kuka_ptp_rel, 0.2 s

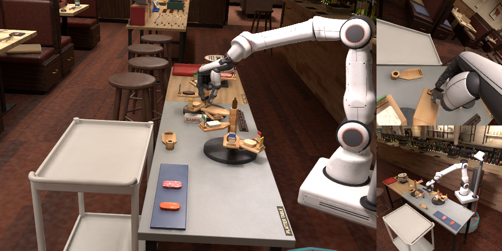R joints 0 4 106 -21 36 10, 671 -2 215, 5 1 -100, 98 -19 5, 4, tips 21 48 176, 22 85 178, 9 62 105, -14 57 93, -30 55 85. Torso joints 413. Base. Camera -89 1497 789, 45 -80 -39, -86 -51 5

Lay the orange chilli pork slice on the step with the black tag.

PTP_REL {A1 -0.40, A2 -0.64, A3 -1.86, A4 -0.47, A5 2.96, A6 -1.05}
GRIP(9.4)
SET_thumb({thumb_x 0.0, thumb_y -5.8, thumb_z 1.0})
SET_index({index_x -0.9, index_y 4.8, index_z 0.0})
SET_ring({ring_x -0.7, ring_y 0.5, ring_z 1.6})
